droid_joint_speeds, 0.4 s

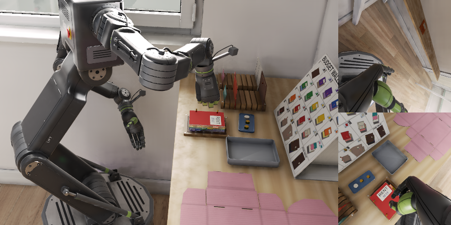R joints 71 92 -81 134 -106 75 -27, 348 -335 919, 35 55 -76, -12 -78 -62, 0, tips 15 36 124, 16 57 126, 6 44 73, -10 41 63, -22 39 57. L joints -19 8 -19 81 67 -59 32, 175 -23 607, -40 -91 -8, -52 16 84, 96, tips 15 12 123, 21 -106 124, 4 -106 125, -13 -107 122, -28 -104 102. Torso joints 411. Base. Camera -338 -1427 1616, 37 78 -51, 91 -41 3

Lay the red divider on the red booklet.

[0.34, -0.50, -0.04, -0.11, -0.13, 0.41, -0.31, 1.00, 0.000, 0.000, 0.000, 0.000, 0.000, 0.000, 0.000, 0.000, 0.000, 0.000, 0.000, 0.006, 0.001, 0.000, 0.007, 0.00, 0.00, 0.00, 0.00, 0.00, 0.00, 0.00, 0.00, 0.000, 0.000, 0.000, 0.000, 0.000, 0.000, 0.000, 0.000, 0.000, 0.000, 0.000, 0.000, 0.000, 0.000, 0.000, 0.001, 0.000, 0.000, 0.000]
